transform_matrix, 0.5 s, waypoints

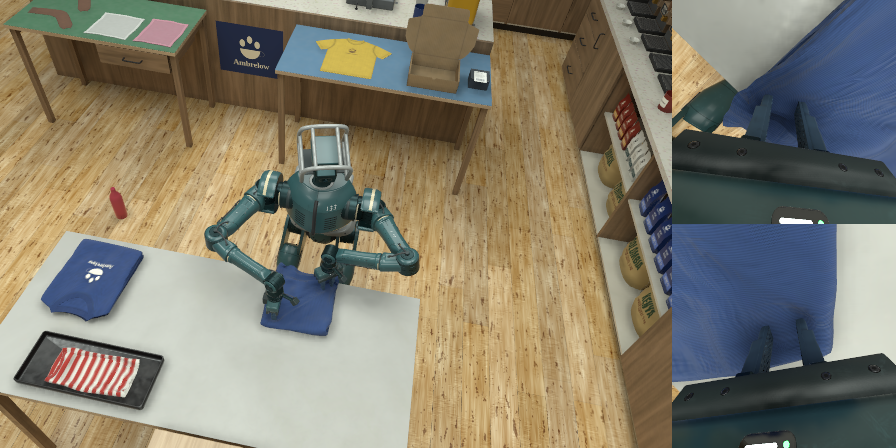R 477 -81 822, 1 0 -100, 100 6 1, 30. L 299 95 822, 1 0 -100, 63 -77 1, 29. Base. Camera 1532 227 2618, -66 -7 -75, -18 98 7
right matrix: -0.059 0.998 0.011 0.477 0.998 0.059 -0.002 -0.081 -0.003 0.011 -1.000 0.822; gripper: 0.030
left matrix: 0.773 0.634 0.011 0.299 0.634 -0.773 -0.001 0.095 0.008 0.008 -1.000 0.822; gripper: 0.029
base: 0.000 0.000 0.000

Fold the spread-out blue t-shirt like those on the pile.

right matrix: -0.061 0.998 0.004 0.469 0.998 0.061 -0.004 -0.080 -0.004 0.003 -1.000 0.820; gripper: 0.031
left matrix: 0.767 0.641 0.003 0.290 0.641 -0.767 -0.004 0.094 -0.001 0.005 -1.000 0.819
